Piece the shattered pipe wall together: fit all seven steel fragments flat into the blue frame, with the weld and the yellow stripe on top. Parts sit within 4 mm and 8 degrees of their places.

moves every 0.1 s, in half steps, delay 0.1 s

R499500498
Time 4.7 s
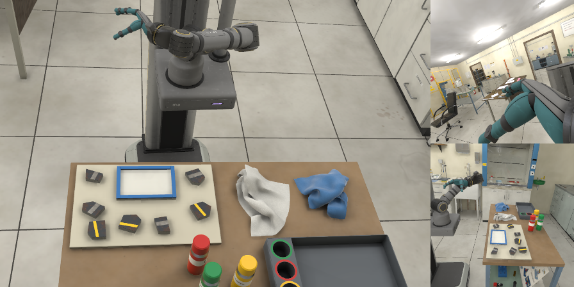C548 R458717554406534499492480598080t513490603i518589604m503590605e556736581

B505500498
B518500494
B534500489
R499502489 B545500485
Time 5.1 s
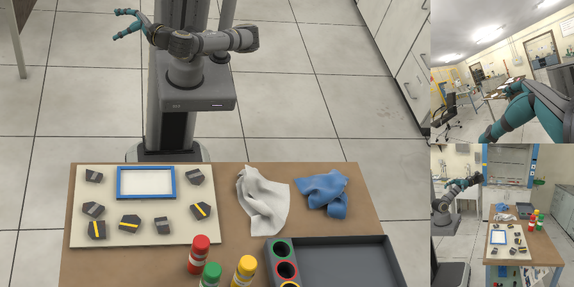C548 R457717550406534500493480598080t513490603i518589604m503590605e557736577

B550499484
B547499485
B537500488
B521500492
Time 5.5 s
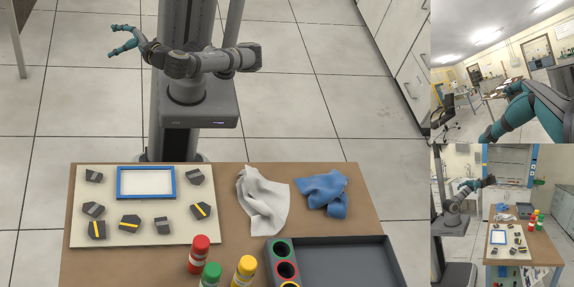C548 R457717531406534505498480598080t513490603i518589604m503590605e557736556

hold
hold
hold
hold
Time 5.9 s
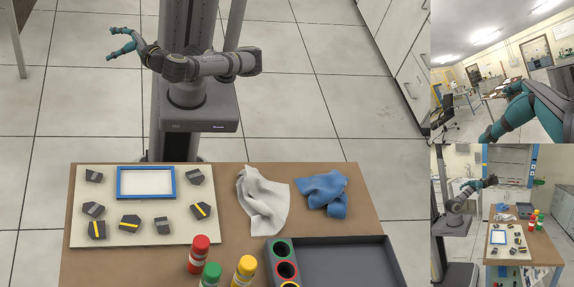C548 R457717530406534506499480598080t513490603i518589604m503590605e557736550

hold
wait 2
Rm500499500
Ri498500500m500487500
Ri497500500m500460488
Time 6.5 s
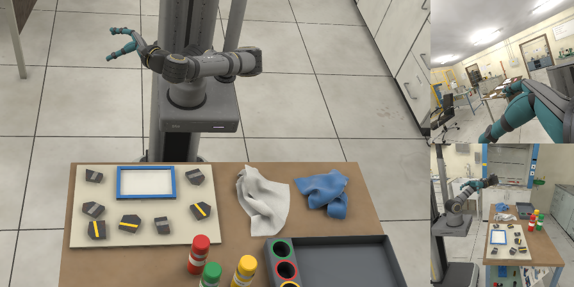C548 R457717529406534506499480598080t513490603i518589604m503589605e557736550

Ri496500500m501453471
Ri497500500m502464460
Rm502484468
Ri499500500
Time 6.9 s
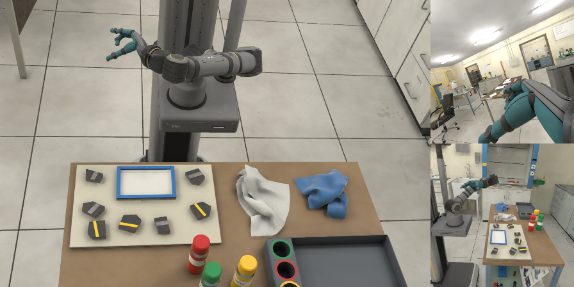C548 R457717529406534506499480598063t513490603i514589604m504541579e557736550

hold
hold
hold
R499494498497496499500
R499484498494490501500
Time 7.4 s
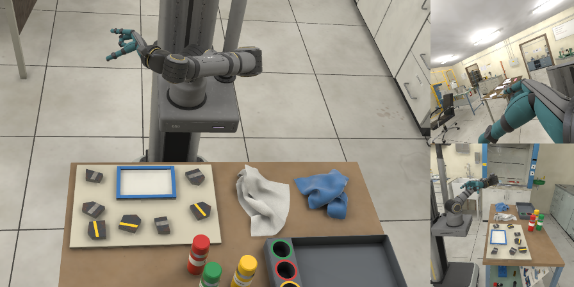C548 R457717529406534506499480598061t513490603i513589604m505537562e557736550

R500470500488484499500e504476531
R498460501486478498500e503464547
R495452503481472498500e498456561
R488448503479466497500e493452572
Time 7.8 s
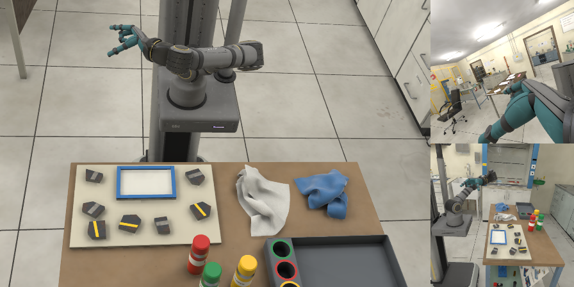C548 R457713529406534495489486598061t513490603i513589604m505537562e558732555

R478448506475462494500e484446581
R465452506473458491500e469442588
R451462499472456489500e455440591
R435476489473456486500e435442587
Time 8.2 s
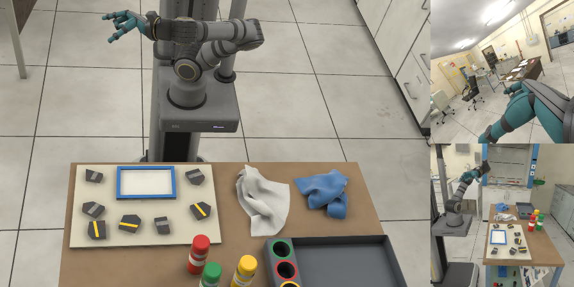C548 R454703529412534468466502594061t513490603i513589604m505537562e555722570

R420496477474456484500e419446577
R409522459480456481500e404452564
R406548439486456480500e395458544
R410576415492458479500e388468521
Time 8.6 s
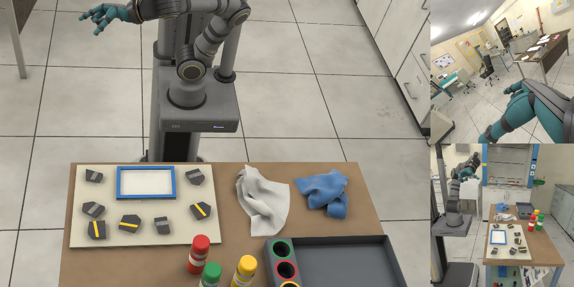C548 R441701525429535439442521579061t513490603i513589604m505537562e541712584

R419600392498458481500e387478497
R436622376506460484500e392488474
R457638365511460486500e403496451
R481650360515460490500e420506434
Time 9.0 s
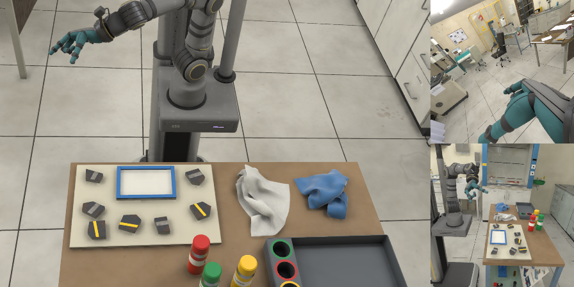C548 R426719506453541422427532561061t513490603i513589604m505537562e519707585

R503654363520462495500e436514422
R523652369522462500500e456520414
R538644382524462504500e475524412
R550632396523464507500e490528416
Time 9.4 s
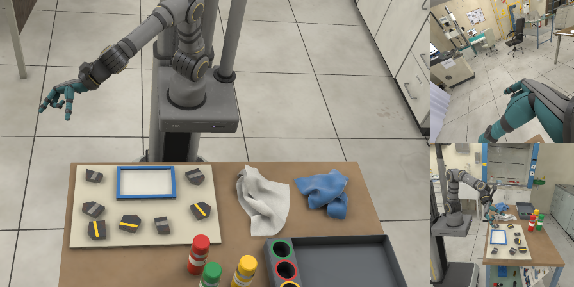C548 R425748480475553419415529545061t513490603i513589604m505537562e506709571

R553618412522466509500e503530423
R554600427519470511500e512528432
R551584440517474512500e519526442
R546566453514478511500e519524453
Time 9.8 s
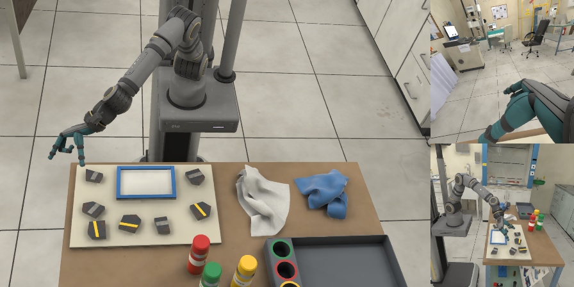C548 R434769464488563423407520530061t513490603i513589604m505537562e505714556

R536550465511482508500e518520464
R524532477507486505500
R514518489
R505506496501498502500
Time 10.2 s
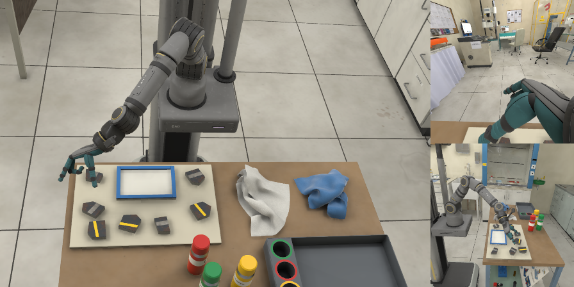C548 R443782455495569428402511517061t513490603i513589604m505537562e509718549

hold
hold
hold
R511516495504492503500t500504501i500496501
R523536487507484505500t500510501i500490501
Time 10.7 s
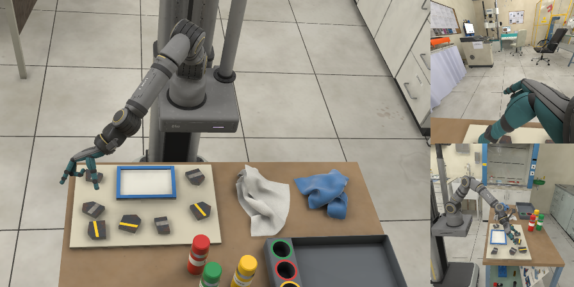C548 R444782455495569428402510516061t513490603i513589604m505537562e509719548

R536560478511474508500t500508501i500492501
R543572475511470510500t500506500i500494500
R541576476511470510500t500505500i500495500
R537568480511474510500t500503500i500498500
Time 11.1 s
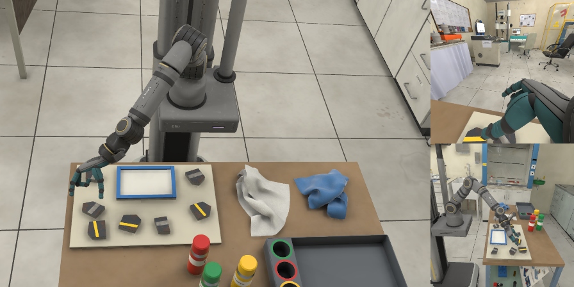C548 R449792452502573432400505503047t513498605i513579605m505537562e511722544

R524554486508482507500t500505501i500494501m500500499
R515538490506490504500t500502500i500499500m499500500
R506522495503496501500t500504500i500495500m500500499
Rt500508500i500491500m500500498
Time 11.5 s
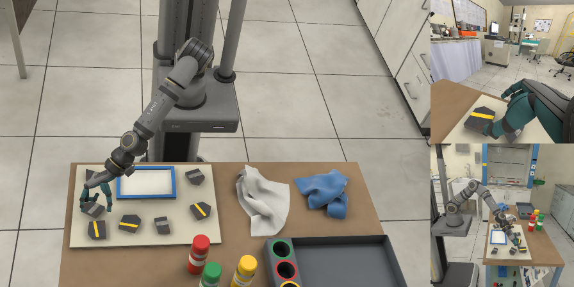C548 R455803449506577437400500490040t513503605i513575606m505537562e516727538

Rt500499500i500501500m500500501
Rm500500501
hold
hold
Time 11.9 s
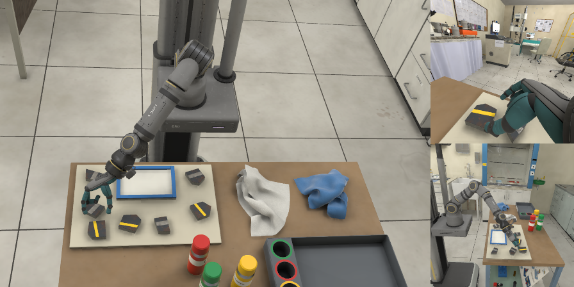C548 R456804449507578438401500489037t513505605i513573606m505537562e516728537

hold
R502508486
R503518470
R505528460500498500500
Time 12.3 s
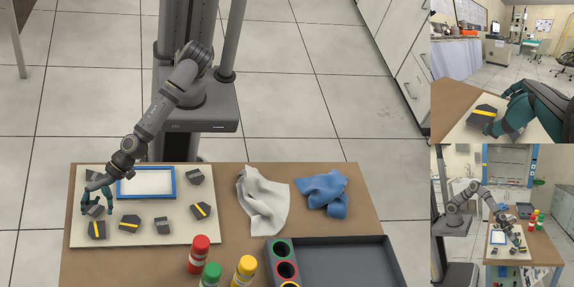C548 R456805447507578438401500489040t513503605i513575605m505537562e516728537

R504532462
R503534474
R501534484
R501528493
